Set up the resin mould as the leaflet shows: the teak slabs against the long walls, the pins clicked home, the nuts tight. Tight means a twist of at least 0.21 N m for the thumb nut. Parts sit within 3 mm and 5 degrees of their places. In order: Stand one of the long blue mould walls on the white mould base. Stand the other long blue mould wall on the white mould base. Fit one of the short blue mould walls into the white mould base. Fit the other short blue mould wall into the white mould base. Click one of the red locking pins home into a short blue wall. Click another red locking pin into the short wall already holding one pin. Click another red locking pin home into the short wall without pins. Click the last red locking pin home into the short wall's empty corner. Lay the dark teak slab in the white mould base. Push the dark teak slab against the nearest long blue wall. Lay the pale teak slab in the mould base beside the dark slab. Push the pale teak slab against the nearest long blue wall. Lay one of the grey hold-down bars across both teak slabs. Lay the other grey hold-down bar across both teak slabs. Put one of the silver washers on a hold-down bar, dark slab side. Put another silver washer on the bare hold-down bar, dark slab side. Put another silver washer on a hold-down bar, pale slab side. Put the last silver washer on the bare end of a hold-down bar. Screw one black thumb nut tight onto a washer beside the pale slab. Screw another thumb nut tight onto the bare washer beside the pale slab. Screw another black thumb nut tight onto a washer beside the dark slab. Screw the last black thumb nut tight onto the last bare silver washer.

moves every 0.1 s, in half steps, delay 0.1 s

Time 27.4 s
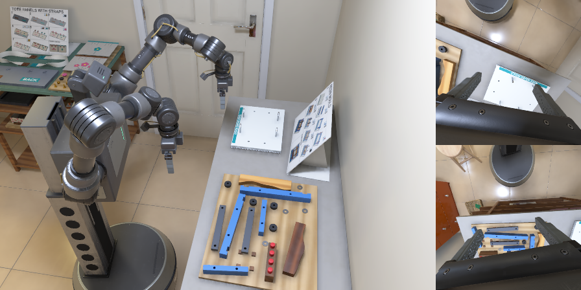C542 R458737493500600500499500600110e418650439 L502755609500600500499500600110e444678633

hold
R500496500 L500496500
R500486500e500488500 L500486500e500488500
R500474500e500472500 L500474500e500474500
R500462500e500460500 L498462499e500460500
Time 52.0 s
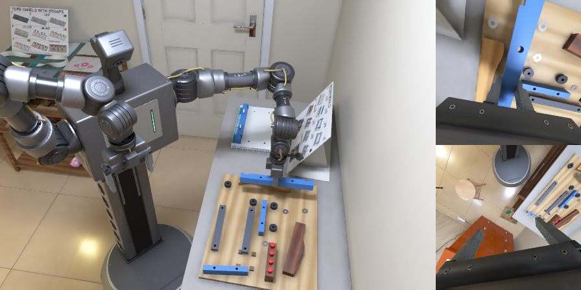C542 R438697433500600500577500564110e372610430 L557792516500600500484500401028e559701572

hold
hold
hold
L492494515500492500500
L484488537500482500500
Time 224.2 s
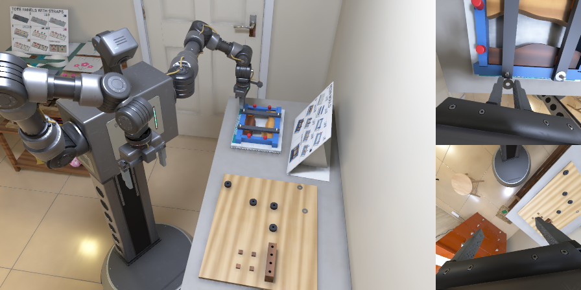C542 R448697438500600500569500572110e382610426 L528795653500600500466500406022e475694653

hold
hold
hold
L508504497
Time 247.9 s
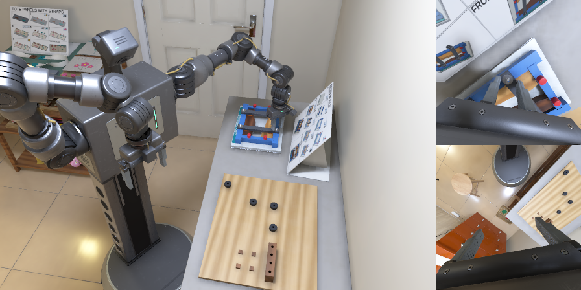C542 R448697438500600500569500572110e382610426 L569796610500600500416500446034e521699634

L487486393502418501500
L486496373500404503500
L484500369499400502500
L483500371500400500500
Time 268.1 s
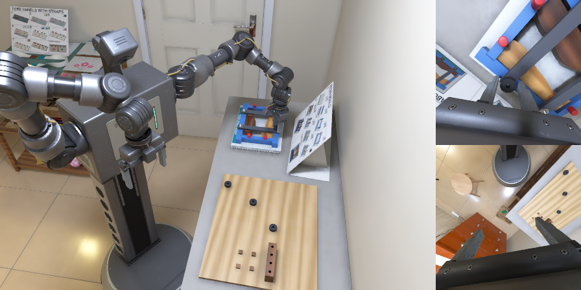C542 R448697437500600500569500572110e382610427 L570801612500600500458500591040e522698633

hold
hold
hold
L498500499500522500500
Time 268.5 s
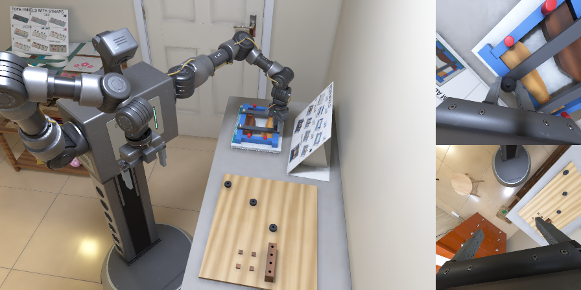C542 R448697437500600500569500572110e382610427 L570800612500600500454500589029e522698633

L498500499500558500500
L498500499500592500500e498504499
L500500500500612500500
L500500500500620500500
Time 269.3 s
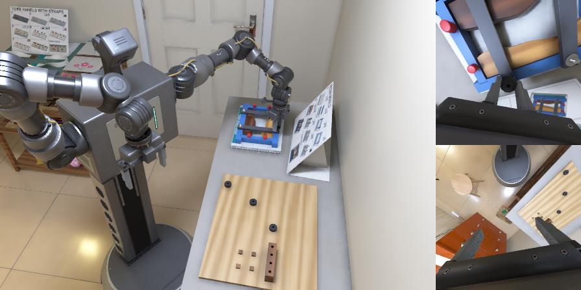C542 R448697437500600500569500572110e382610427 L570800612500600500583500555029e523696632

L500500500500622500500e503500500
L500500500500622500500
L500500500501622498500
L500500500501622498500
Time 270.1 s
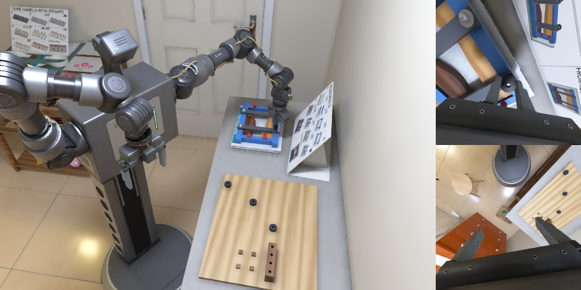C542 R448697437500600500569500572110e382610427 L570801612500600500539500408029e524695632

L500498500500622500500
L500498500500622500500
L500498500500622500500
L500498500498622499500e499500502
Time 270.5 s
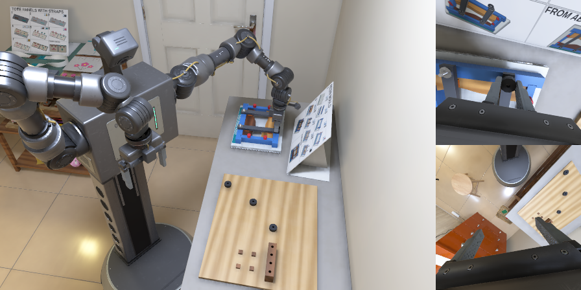C542 R448697437500600500569500572110e382610427 L570801612500600500454500411029e524694631

L500498500498620499500
L500498500500622500500
L500498500500622500500
L500498500500600500500
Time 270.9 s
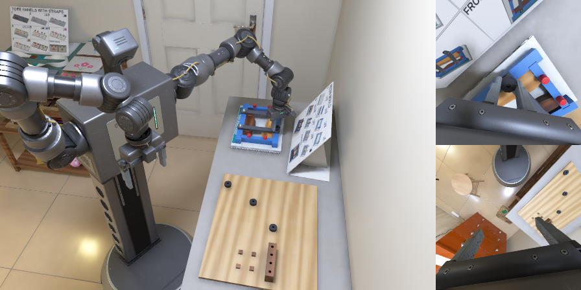C542 R448697438500600500569500572110e382610427 L570801612500600500402500479029e524694631

L500498500500560500500
L500498500500528500500
hold
hold
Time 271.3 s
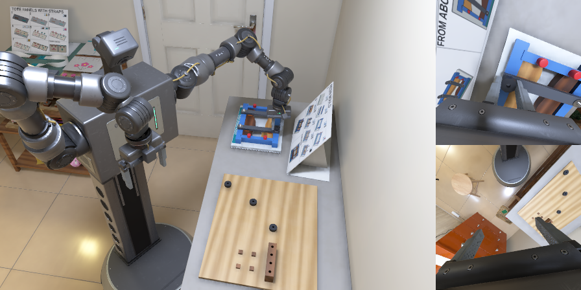C542 R448697438500600500569500572110e382610427 L570801612500600500400500508029e525693631

hold
L500498500500500500511
hold
hold
hold
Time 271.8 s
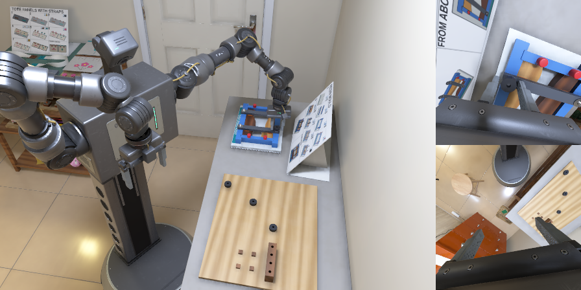C542 R448697437500600500569500572110e382610427 L570800612500600500400500508040e524693631

L498500499500478500500
L498500499500442500500
L500500500500410500500e497506503
Re502500494 L500500500500390500500
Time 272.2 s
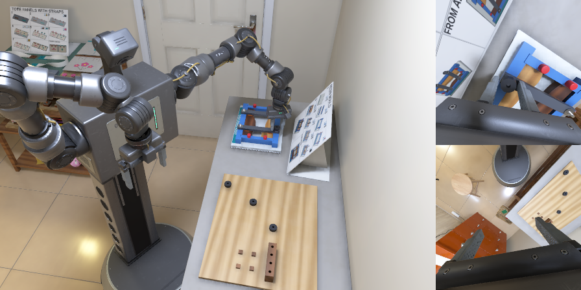C542 R448697437500600500569500572110e382610427 L570801612500600500404500471040e524694631

L500498500500382500500e499508502
L500500500500380500500
L500500500500378500500
L497500500500380500500
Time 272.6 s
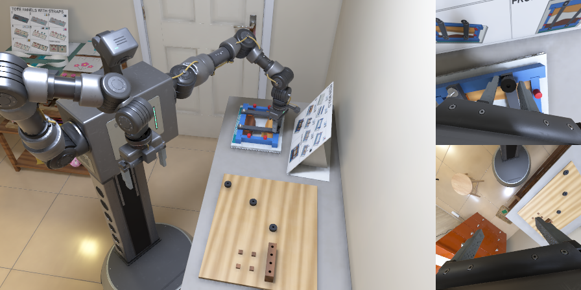C542 R448697437500600500569500572110e382610427 L570800612500600500470500405040e524694632

L498498499500378500500
L500498500500378500500
L501500498500378500500e500510503
L500500500500380500500
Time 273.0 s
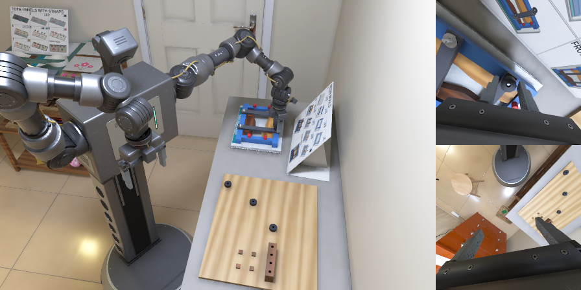C542 R448697437500600500569500572110e382610427 L570800612500600500545500411040e523695632

L500500500500378500500
L499500502500378500500
L498500499500378500500
L498498499500380500500
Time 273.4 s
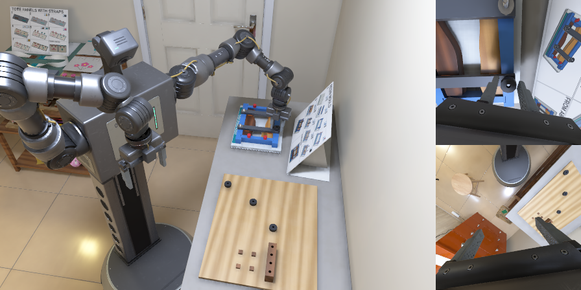C542 R448697438500600500569500572110e382610427 L569801612500600500597500478040e523696632

L500498500499378502500e499510502
L500500500499380502500
L500500500500378500500
L500500500500378500500
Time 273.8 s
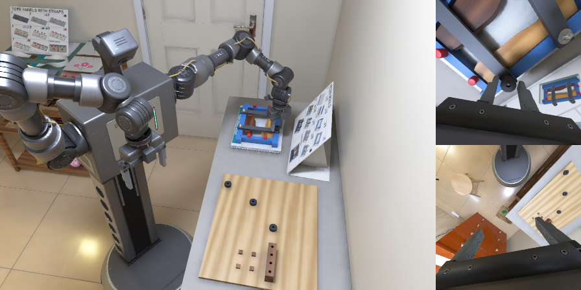C542 R448697438500600500569500572110e382610427 L570800612500600500579500561040e523697632

L500500500500382500500
L500500500500384500500
L500498500500412500478
L500498500500456500500e497508500
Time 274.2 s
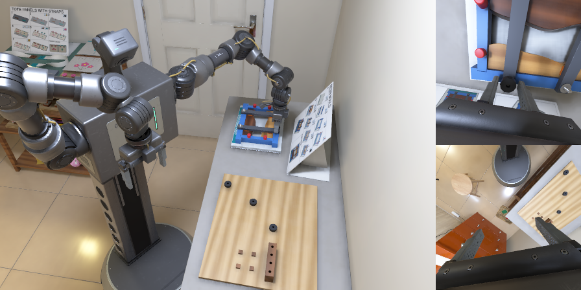C542 R448697437500600500569500572110e382610427 L570800612500600500513500599038e523697633

hold
L500500500
L500500500500510500500
L500500500500526500500
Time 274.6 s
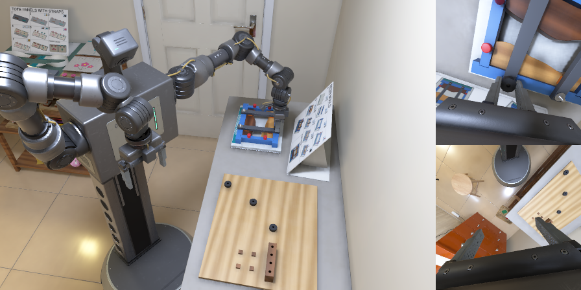C542 R448697437500600500569500572110e382610427 L570800612500600500509500600029e522698633

L500500500500552500500
L500500500500582500500
L500500500500606500500
L500500500500616500500
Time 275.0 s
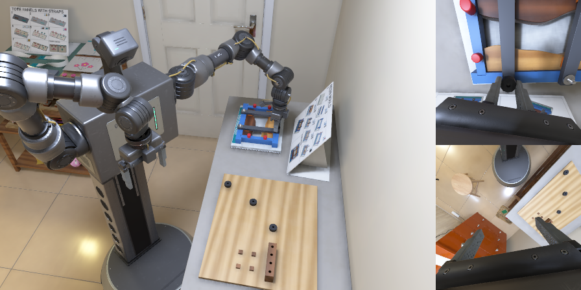C542 R448697437500600500569500572110e382610427 L570800612500600500559500580029e523697632

L500500500500620500500
L500500500500622500500e503502500
L500500500500622500500
L500500500500622500500
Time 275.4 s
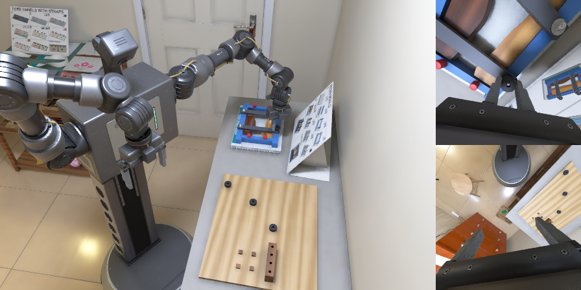C542 R448697437500600500569500572110e382610427 L570800612500600500600500506029e523696632

L500500500500620500500
L500500500500622500500
L500500500500622500500
L500500500500622500500
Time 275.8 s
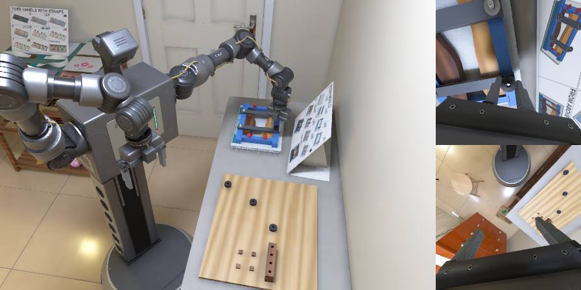C542 R448697437500600500569500572110e382610427 L570800612500600500568500427029e524695632

Re500498500 L500500500500620500500e499502502
L500500500501622498500
L500500500501622498500
L500500500500622500500
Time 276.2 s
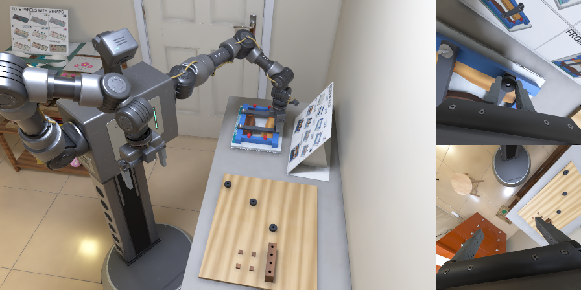C542 R448697438500600500569500572110e382610427 L570801612500600500487500401029e524695632

L500498500500622500500
L500498500500622500500
L500498500500620500500
Re500498500 L500498500500622500500e499500502
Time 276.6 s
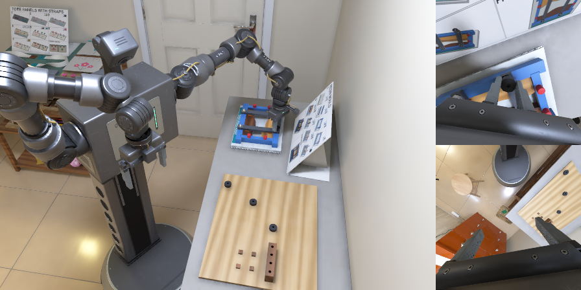C542 R448697437500600500569500572110e382610427 L570801612500600500410500456029e524694631

L500498500500612500500
L500498500500598500500
L500498500500570500500
L500498500498540499500
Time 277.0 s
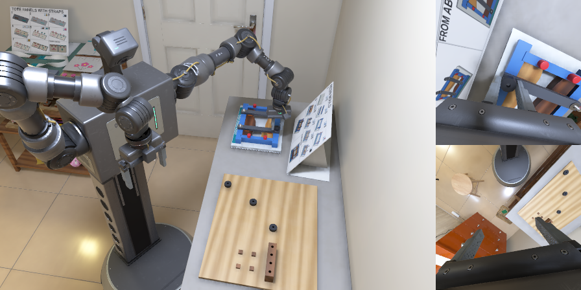C542 R448697437500600500569500572110e382610427 L570800612500600500401500510032e525694631

L498500499498518499500
hold
hold
L500500500502502501510
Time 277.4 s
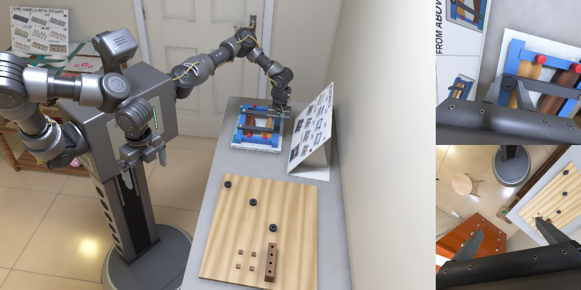C542 R448697437500600500569500572110e382610427 L570800612500600500402500517031e524693631

L500500500502502501508
hold
hold
L500496500
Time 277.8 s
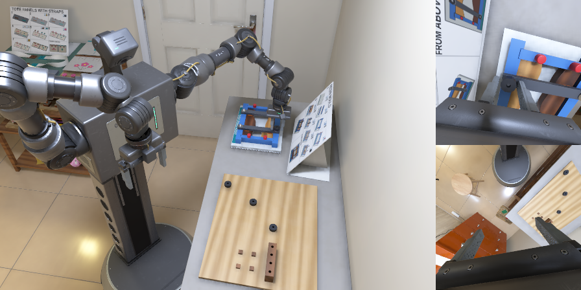C542 R448697437500600500569500572110e382610427 L570801612500600500402500518039e525694631

L500486497500498500500
L498476490498492499500
L495468466498476499500
L490468438500456500511
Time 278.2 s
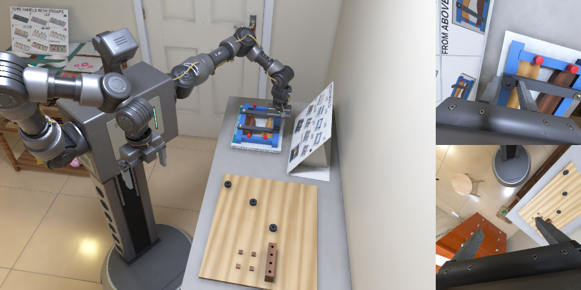C542 R448697438500600500569500572110e382610427 L569796610500600500401500511039e523692632

L488478404502432501500
L485492378502412501500
L484500364500402500500
L482500365500400500500
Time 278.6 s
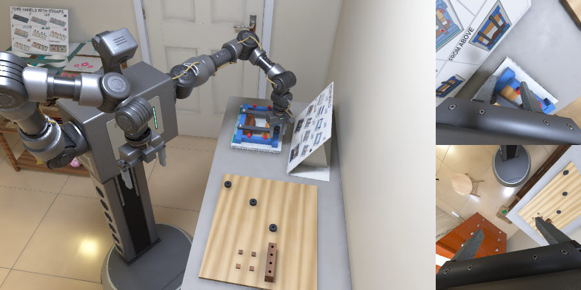C542 R448697437500600500569500572110e382610427 L566794586500600500411500454050e530696626

L481500364499398502500
L481500361499396502500
L482500362500398500500e563532406
L481500361500396500500e561526397
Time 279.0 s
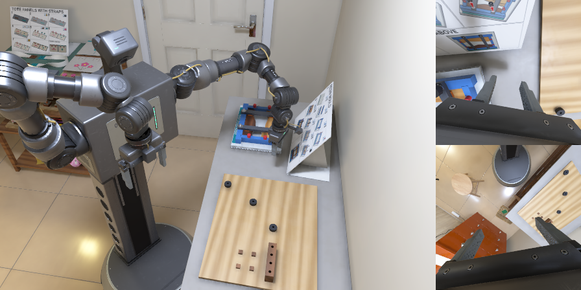C542 R448697438500600500569500572110e382610427 L563794558500600500464500407050e542704610

L482498359500396500500e558514388
L479500362500398500500e554498377
L482500362500398500500e549478365
L482498362500396500500e540470357
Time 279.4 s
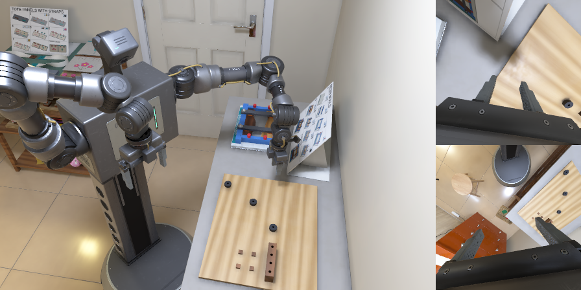C542 R448697437500600500569500572110e382610427 L559794529500600500536500407050e554704585

L482498362500396500500e527476356
L482498365500398500500e514488366
L482500365499400502500e503502369
L481504367499400502500e493500369
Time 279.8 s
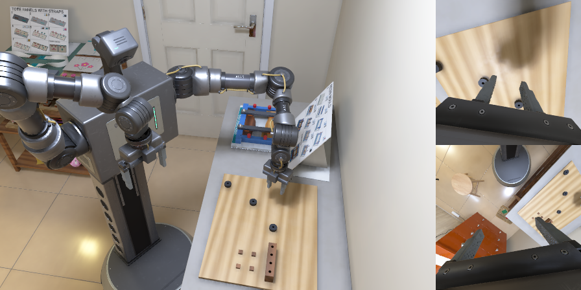C542 R448697437500600500569500572110e382610427 L556794500500600500590500456050e558701555

L481516372500406500500e483508368
L484532385498416499500e477526384
L487548414498436499500
L494552449500460500500
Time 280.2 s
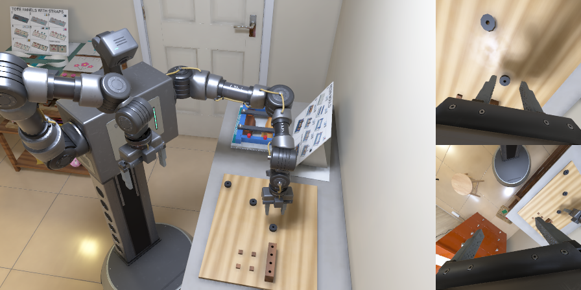C542 R448697437500600500569500572110e382610427 L553800476500600500599500514050e553706531

L498540477500480500500
L500522494
L499508502
hold
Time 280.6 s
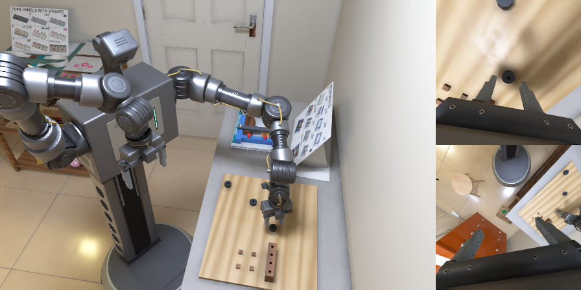C542 R448697438500600500569500572110e382610427 L552805473500600500597500523050e552710527

hold
hold
L502518501500500500495
L503534500
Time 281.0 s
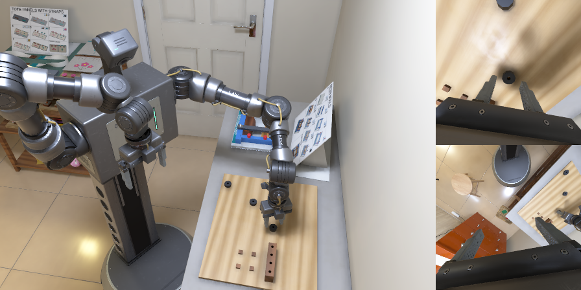C542 R448697437500600500569500572110e382610427 L552807473500600500597500523050e552711527

L500540500
L498532499
L500520500
hold
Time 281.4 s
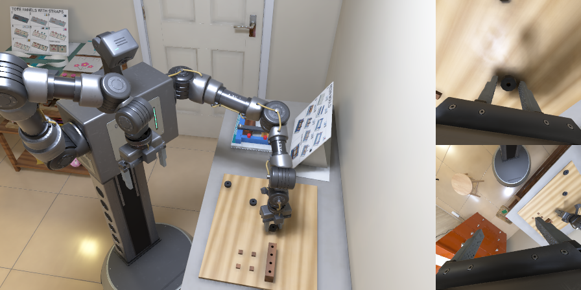C542 R448697437500600500569500572110e382610427 L552813473500600501597500523045e550715526

hold
L498500499498500499473
hold
L500500500
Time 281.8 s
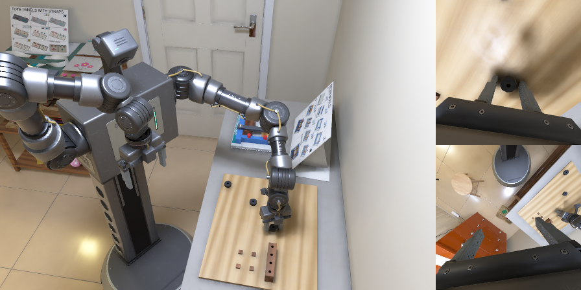C542 R448697437500600500569500572110e382610427 L552814473500600500597500523041e550715526

hold
hold
hold
L500496500
L500486500
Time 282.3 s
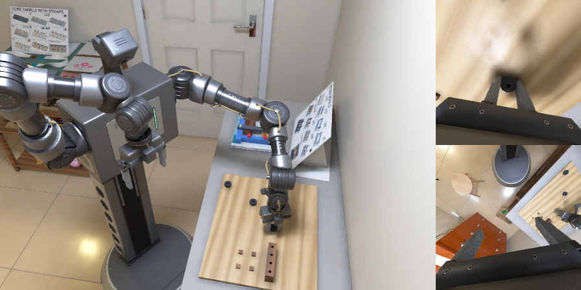C542 R448697437500600500569500572110e382610427 L552813473500600500597500523031e550715526

L500472500
L499446502
L499424502
L500420500e509446511
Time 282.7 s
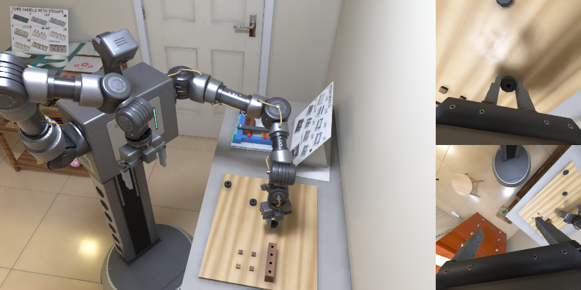C542 R448697437500600500569500572110e382610427 L552803473501600500597499523031e552709529

L500432500e506442502
L500456500502500501500e503454497
L498480499e500474494
L498492499
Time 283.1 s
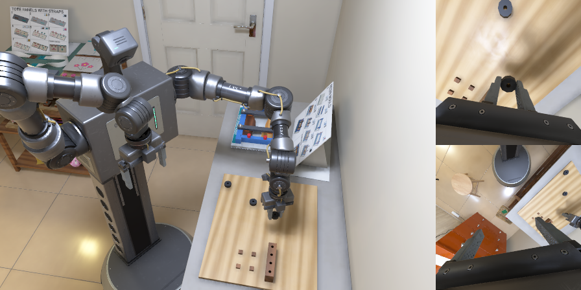C542 R448697437500600500569500572110e382610427 L552793473500600500597500523031e553700529

hold
hold
hold
L504500517500494500500
L507500538500486500500
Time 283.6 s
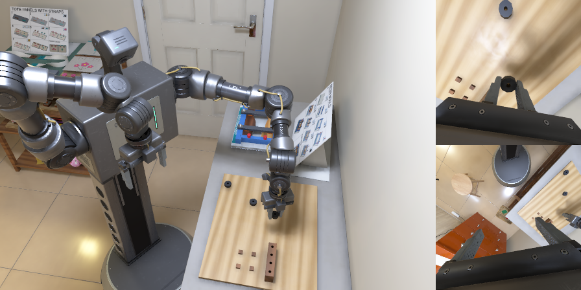C542 R448697437500600500569500572110e382610427 L552793473500600500597500523031e553700529

L510500570500474500500
L515500601500462500500
L518500625499454502500
L519500633499452502500e513498631
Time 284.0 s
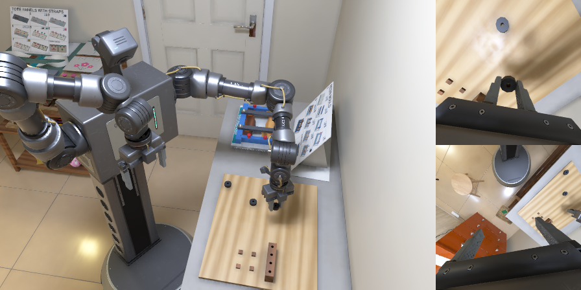C542 R448697437500600500569500572110e382610427 L555793490500600500590500544031e557701549

L519500636500450500500
L521500638500448500500
L521500638502448501500
L520500635502450501500
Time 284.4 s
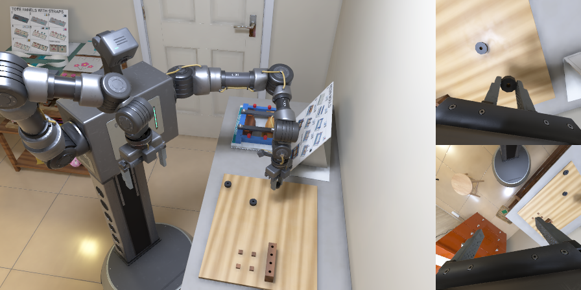C542 R448697437500600500569500572110e382610427 L559793519500600499568500573031e556700578

L520500635500450500500
L521500638500448500500
L519500636500448500500
L520498635502450501500
